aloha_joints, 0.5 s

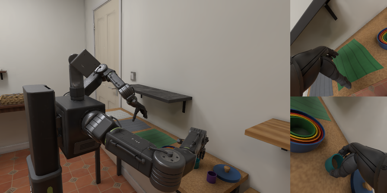R joints 39 81 -42 106 85 -53 -5, 495 -375 31, 0 0 -100, 90 43 0, 47, tips 13 9 105, 18 69 105, 3 69 105, -10 63 102, -23 65 92. L joints 128 16 -105 122 83 -77 106, 415 -24 171, 0 0 -100, -100 0 0, 81, tips 13 10 103, 18 -89 104, 3 -90 105, -11 -90 102, -24 -88 86. Torso joints 615. Base. Camera -204 -803 519, 63 75 -20, 77 -64 3
[2.233, 0.287, -1.837, 2.122, 1.445, -1.341, 1.848, 1.00, 0.013, 0.010, 0.103, 0.018, -0.089, 0.104, 0.003, -0.090, 0.105, -0.011, -0.090, 0.102, -0.024, -0.088, 0.086, 0.685, 1.408, -0.733, 1.849, 1.487, -0.920, -0.082, 0.58, 0.013, 0.009, 0.105, 0.018, 0.069, 0.105, 0.003, 0.069, 0.105, -0.010, 0.063, 0.102, -0.023, 0.065, 0.092, 0.615, 0.000, 0.000, 0.000]

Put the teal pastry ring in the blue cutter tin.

[2.233, 0.287, -1.837, 2.122, 1.445, -1.341, 1.848, 1.00, 0.013, 0.010, 0.103, 0.018, -0.089, 0.104, 0.003, -0.090, 0.105, -0.011, -0.090, 0.102, -0.024, -0.088, 0.086, 0.728, 1.416, -0.703, 1.860, 1.512, -0.986, -0.074, 0.40, 0.013, 0.016, 0.105, 0.018, 0.064, 0.105, 0.004, 0.065, 0.104, -0.010, 0.063, 0.102, -0.023, 0.065, 0.092, 0.615, 0.000, 0.000, 0.000]
